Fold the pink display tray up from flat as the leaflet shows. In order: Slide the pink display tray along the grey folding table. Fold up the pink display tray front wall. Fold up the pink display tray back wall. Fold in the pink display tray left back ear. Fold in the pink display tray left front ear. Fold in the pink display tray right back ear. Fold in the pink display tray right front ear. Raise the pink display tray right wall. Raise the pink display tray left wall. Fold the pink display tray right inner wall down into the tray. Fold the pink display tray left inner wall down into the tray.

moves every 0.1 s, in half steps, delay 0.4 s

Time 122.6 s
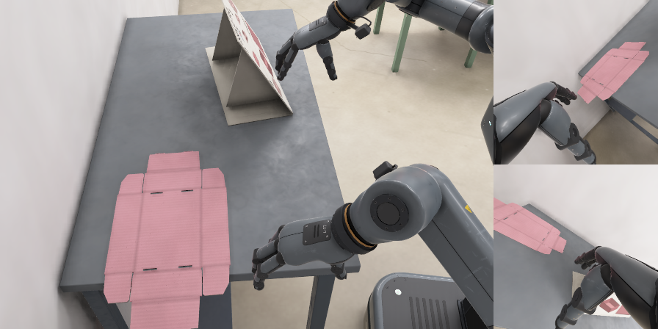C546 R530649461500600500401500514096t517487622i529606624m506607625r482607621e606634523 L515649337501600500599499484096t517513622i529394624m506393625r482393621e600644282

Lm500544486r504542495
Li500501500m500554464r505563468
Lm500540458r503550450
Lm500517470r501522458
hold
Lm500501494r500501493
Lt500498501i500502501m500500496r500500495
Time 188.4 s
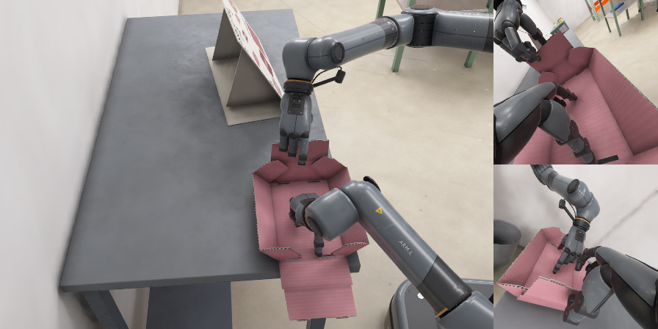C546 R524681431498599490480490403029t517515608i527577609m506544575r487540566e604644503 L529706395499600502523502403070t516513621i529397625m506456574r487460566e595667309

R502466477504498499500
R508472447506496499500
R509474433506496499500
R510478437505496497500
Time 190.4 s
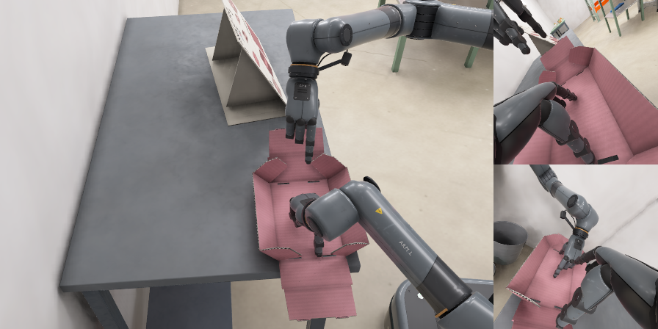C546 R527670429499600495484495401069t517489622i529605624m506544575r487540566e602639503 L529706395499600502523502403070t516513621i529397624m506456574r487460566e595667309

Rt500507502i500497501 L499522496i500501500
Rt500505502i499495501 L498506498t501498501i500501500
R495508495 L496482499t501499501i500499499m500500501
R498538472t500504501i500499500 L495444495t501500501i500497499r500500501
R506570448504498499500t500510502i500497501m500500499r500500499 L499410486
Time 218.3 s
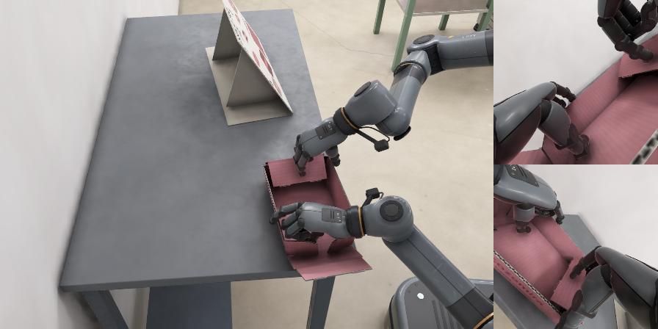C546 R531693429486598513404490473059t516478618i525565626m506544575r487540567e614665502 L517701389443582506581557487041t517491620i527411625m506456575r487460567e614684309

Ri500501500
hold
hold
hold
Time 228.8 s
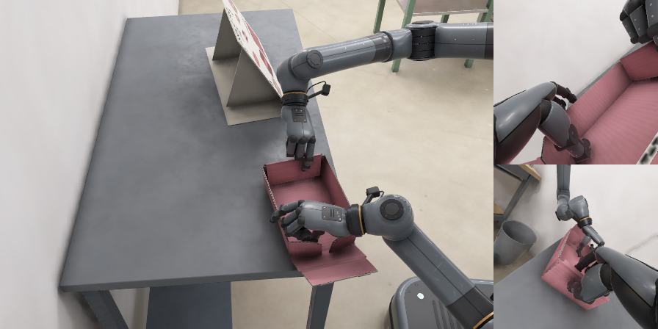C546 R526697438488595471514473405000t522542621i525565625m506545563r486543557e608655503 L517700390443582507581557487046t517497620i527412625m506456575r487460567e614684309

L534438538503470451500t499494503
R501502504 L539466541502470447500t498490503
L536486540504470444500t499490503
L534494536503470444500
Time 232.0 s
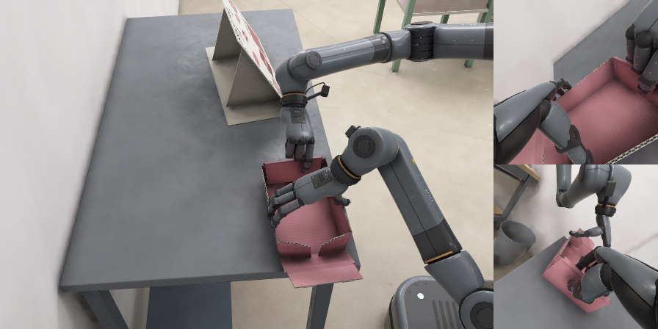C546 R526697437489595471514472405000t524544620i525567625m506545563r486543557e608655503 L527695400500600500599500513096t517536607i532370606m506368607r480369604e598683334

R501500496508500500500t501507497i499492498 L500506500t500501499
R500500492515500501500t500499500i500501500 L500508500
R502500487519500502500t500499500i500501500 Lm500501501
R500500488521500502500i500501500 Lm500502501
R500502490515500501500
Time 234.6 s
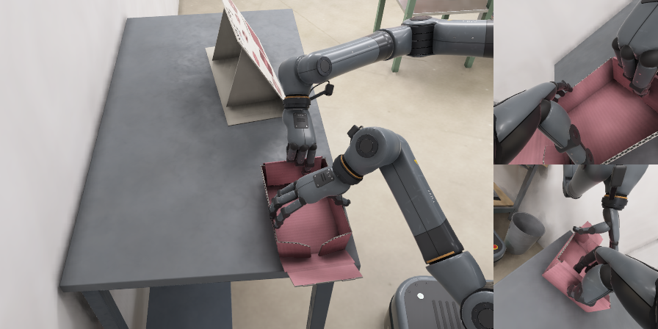C546 R526697435486598487514489402004t519535623i525567625m506544567r487541560e606651503 L528694400498600500599502513096t517534608i531375611m506371609r480375610e598684334

R500502502502500500500i499494499
Ri499494499 Lt500501500i501495495m500489493r499489492
R498502502i500494499 Lt499500500i501492494
R498502502500500500500i500494499 Lt500499500i501489492m500491495r499489492
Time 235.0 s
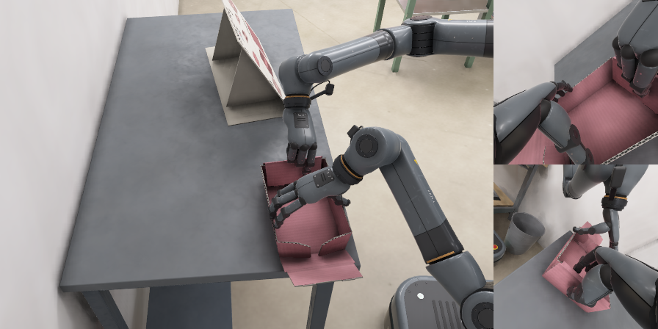C546 R526696436486598487514489402008t517531623i525568625m506543573r487540565e606651503 L528694400498600500599502513096t517534608i531375611m506371609r480375610e598684334

Ri500495499e501492504 Lt500499500i501490491m500498501r499493494
Li501491491m500503505r500496497
Li501492492m500503506r500497498
Rt500501500 Li500496496r500498499
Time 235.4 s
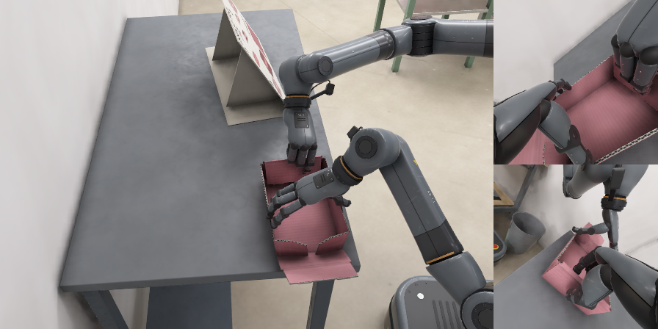C546 R526696436486598488514489402009t517528623i525564625m506543575r487540566e606651503 L528696400499600500599501513096t516535608i532369606m506361604r479365604e599684334

Li500500499m500504505r500498499
Rt500502500 Li500502501m500502504
Rt499502500 Lm500501503
Lm500498500
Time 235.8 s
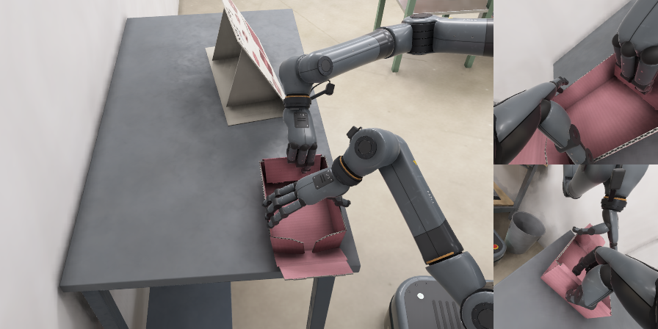C546 R526697436486598487514489402009t517527624i525563625m506544575r487540566e606650504 L528695400499600500599501513096t516535608i533357595m506360606r479360599e599684334

Rt500502500i500498499 Lm500494496
Lm500491492
Rt500503500 L500498498m500490489
L500486500m500492491
L496482501501504496500m500498499
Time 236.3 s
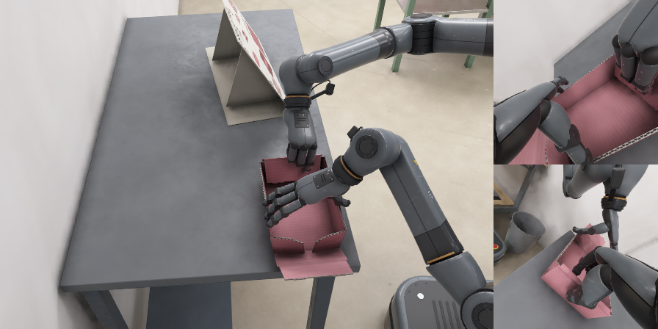C546 R526696436486598487514489402009t516528624i525563625m506544575r487540566e606650503 L528695400499600500599501513096t516535608i533359596m506358608r478358598e599684334

Rt500502499 L491488504502508489500i500501503m500503506
Ri500498499 L491502504502508489500i500503505m500503506r500500501
L494514501i500502504m500503506
L500518500i500499500
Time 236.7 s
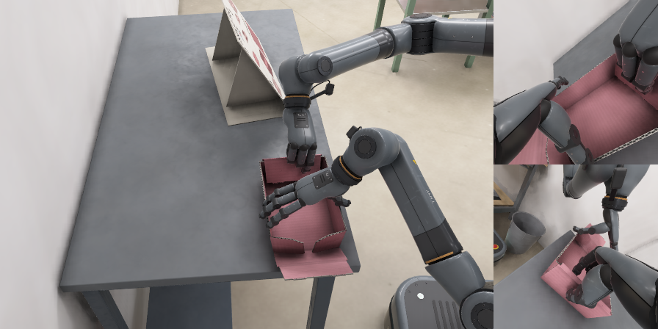C546 R526697436486598487514489402008t517528624i525564625m506544575r487540566e606650504 L528694400500600500599500513096t517535608i533359596m506347597r478358598e598684334

Ri500498500 L500516500m500501502
Rt500503499 L500512500i500499499
hold
Li500501501
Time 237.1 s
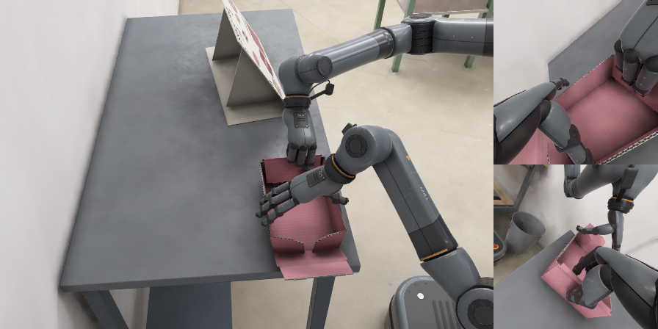C546 R526697436486598487514489402009t517528624i525564624m506544575r487540566e606650504 L526694400506600501599494508096t517535608i533361600m506349602r478358599e597683335

Lr500501502
Li500502502
Rt501503500 Lt500499501i500501501r500501501
Ri500498500 L496502499t499500500i500499500r500499498
L496500499498500502500t500501500i500499499m500499500
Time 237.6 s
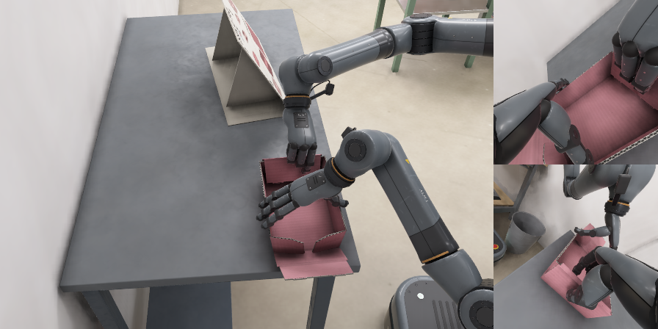C546 R526697436486598487514489402009t517528623i525564625m506544575r487540566e606650503 L527696400506600501600494508096t516536607i533359598m506350604r478357599e598683335

L496498499m500499499r500499499
L496498499i500501500
L496498499500500502500i500502502m500501501r500502501
Lt500500499i499509508m500510505r501508505
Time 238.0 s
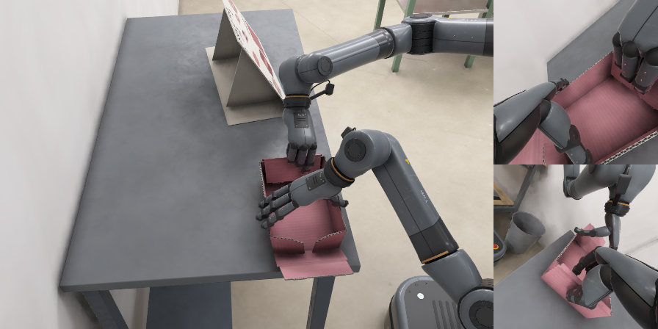C546 R526697436486598487514489402009t517528624i525564625m506544575r487540566e606650503 L526696400506600501599494508096t516536607i533359598m506350604r478357599e597683335

L498500500500500502500i499510509m500514506r501507505
Lt501500499r501506504
Rt500503499 L500502500i499506505
Lt501495503i499510506m500522508r501513507
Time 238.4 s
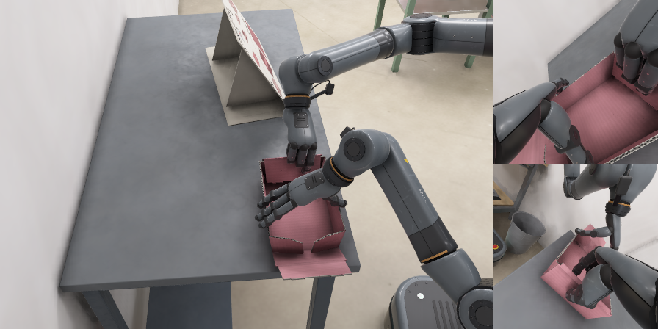C546 R526697436486598487514489402009t517528624i525564625m506544575r487540566e606650503 L525696400505600500600495508096t516536607i533359598m506351606r478357598e597683335

Rt500504499 Li499509505m500519507r501510505
Lt500495504
Lt499497503i500502502m500506503r500502502
Lt499495505i499504504m500505504r500504505
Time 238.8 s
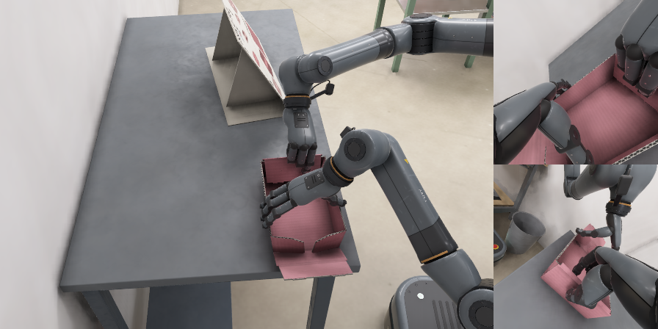C546 R526697436486598487514489402009t517528624i525564625m506544575r487540566e606650504 L525695400504600501600496508096t517537606i532366605m506364612r479365604e597683335

Lm500505505
Li499504504r500504504
Lt500495505i499505504m500505505r500504504
Ri500499499
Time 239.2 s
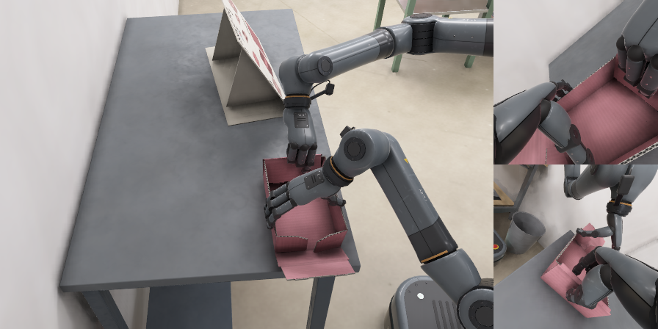C546 R526697436486598487514489402008t517529624i525564625m506544575r487540566e606650503 L525695400504600501600496508096t517536607i531375610m506376616r480375609e597683335

Li499505504r501505504
hold
hold
Rt500503499
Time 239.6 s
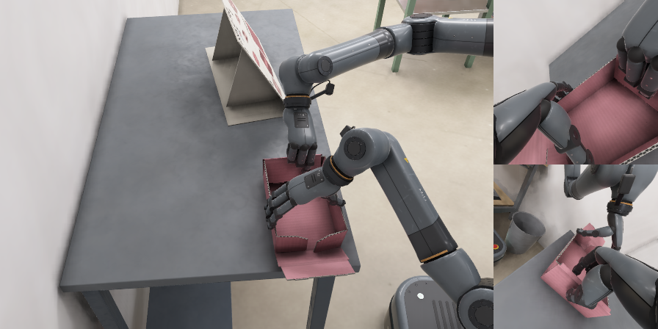C546 R526697436486598487514489402008t517529624i525564625m506544575r487540566e606650503 L525695400504600501600496508096t517535609i531376613m506376620r480376613e597682335

Ri500498500
hold
hold
R500500498502502502500t500502500i500499500
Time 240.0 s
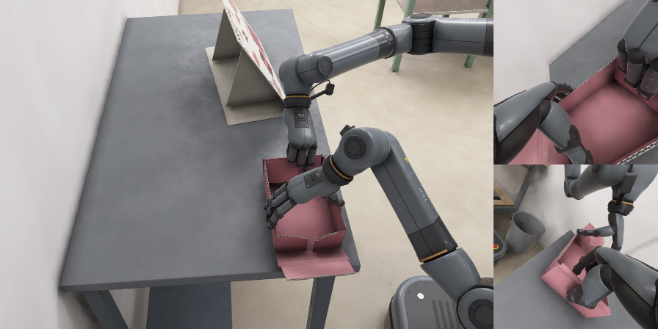C546 R526697436486598487514489402009t517529624i525565625m506544575r487540566e606650503 L525694400504600501600496508096t517534611i531376614m506377621r480377614e597682335

R502500500514510508500t500508498i499493498m500500499r500500499
R504500499525518513500t501515496i499485495m500500497r500500497
R504500501530520519500t502520494i498481493
R502496500529520521500t503517494i499485494m500500497r500500497
R500494498519512515500t502514495i499490496m500500497r500500497
Rt502510497i500492497m500500497r500500497
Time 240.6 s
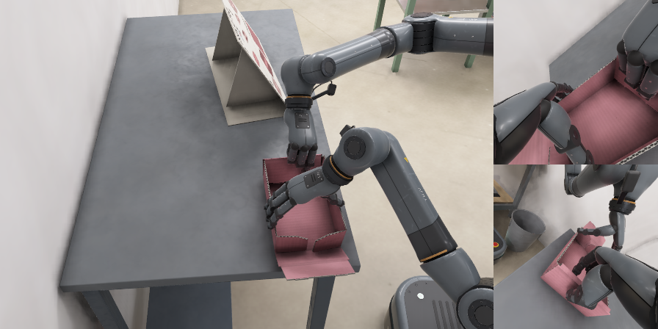C546 R526697436484598492511494401008t517529623i525564625m506544575r487540566e607649505 L525694400504600501600496508096t517534611i531376614m506377621r480377614e597682335

Rt501508498i499494498m500500497r500500497
Rt501506499i500496499m500500497r500500497
Rt501505501i499488495
Rt505523492
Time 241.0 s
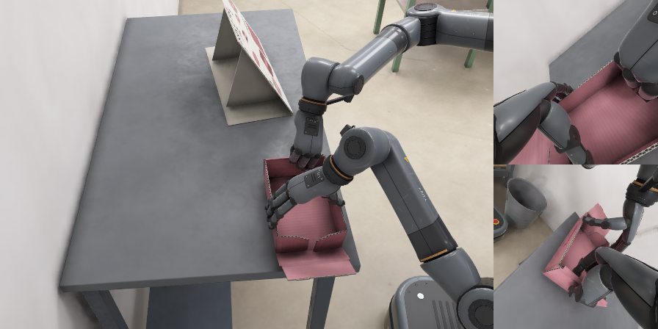C546 R527697437472595514497514401000t517536622i524556623m506544571r487540562e609646508 L525694400504600501600496508096t517534611i531377615m506378622r481378615e597682335

Rt506526488i499488495m500500499
Ri499489495
Ri499487494
hold
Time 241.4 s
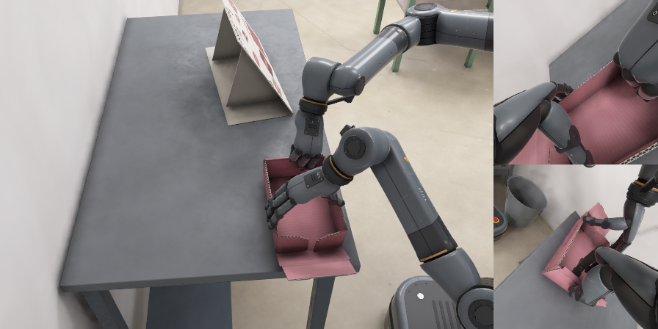C546 R527697437472595514497514401000t517535623i524557623m506544567r487540559e609646508 L525694400504600501600496508096t517534611i531377615m506378622r481378615e597682335

hold
hold
hold
hold
R500498500502500502500t500507499i500495499m500500507r500500507
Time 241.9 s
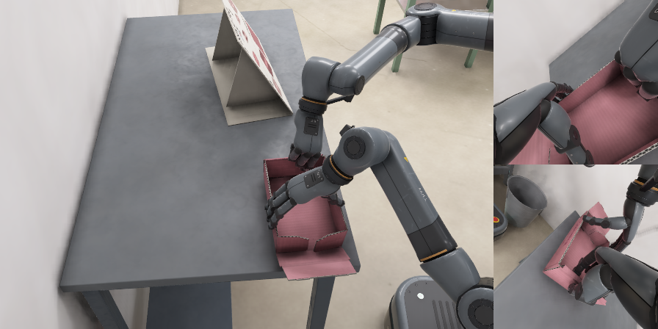C546 R527697437472595514497514401000t518539622i525558623m506544566r487540558e609646508 L525694400504600501600496508096t517534611i531377615m506378622r481378615e596682335

R500498502t502518494i499485494m500500505r500501505
R499498504494500499500t503527488i498476488m500501500r500502501
R497498507483500495500t504527487m500500497r500500497
R498498509476500490500t504527487i498474487m500500497r500500497
R498498509473500489500m500500497r500500497
R497498507473500489500m500500497
R497496505476500490500i498473486m500500497r500501498
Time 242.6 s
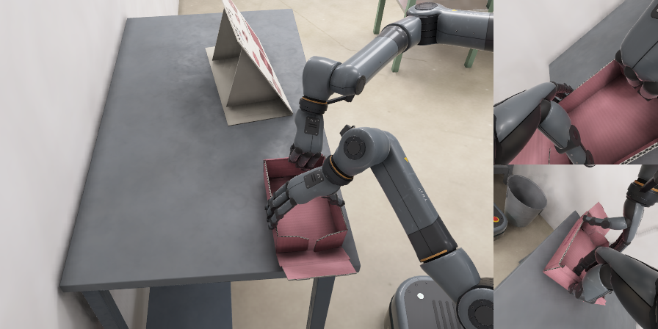C546 R527696438471595513497512401000t517539623i525559624m506544571r487541563e610646509 L525694400504600501600496508096t517534611i531377615m506378622r481378615e597682335

R498496502478498492500
R498496502482498491500
R498498502488498492500t506524488m500501499r500501499
R498498500495498495500 Li500499500m500496498r499495497
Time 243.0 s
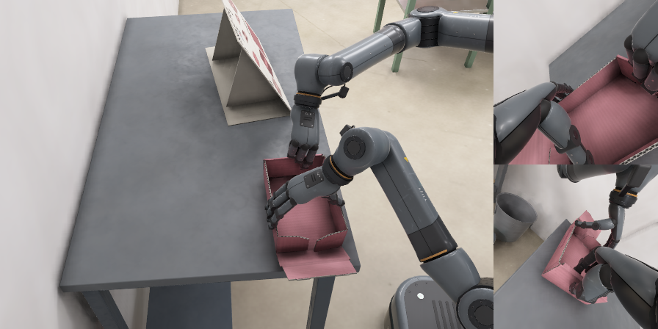C546 R527696438479598494497494400000t516541622i525559624m506544566r487541559e612649509 L525694400504600501600496508096t517534611i531377615m506378622r481378615e597682335

Li500500501m500492496r499491494
Lm500490495r499489492
Lm500498499r500497498
Lm500503502r500503502
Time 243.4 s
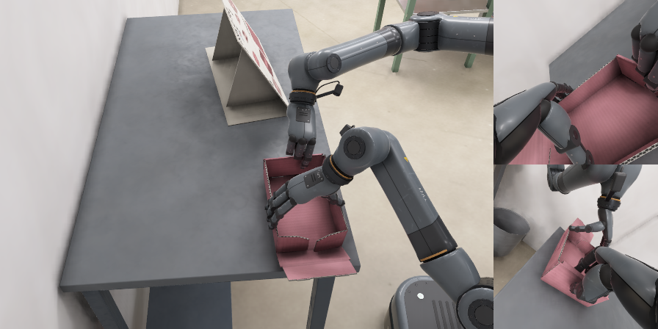C546 R527696439484597482496481402000t516542622i525560624m506544564r487542557e612652509 L525694400504600501600496508096t517534611i531377615m506378622r481378615e596682335

R500498500500498498500t506521491i498475488r500500499 Li500501500m500505502r501505504
R500502498501498496500t505516494i498479491
R498506498504498491500t505513495i499482492
R498512498504498491500t504511496i498485494
